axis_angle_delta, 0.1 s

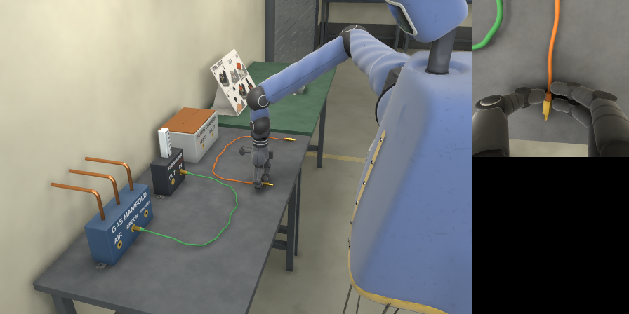R 541 -517 4, 0 0 -100, 4 -100 0, 8, tips 0 -19 158, 15 9 160, -15 14 160. Base. Camera 181 858 900, 28 -83 -48, -95 -30 -3

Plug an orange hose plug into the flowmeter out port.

position: 0.0 0.0 0.0; gripper: 0.0; thumb: 0.0 1.2 -0.5; index: 0.0 -0.6 -0.5; middle: 0.0 -1.0 -0.5
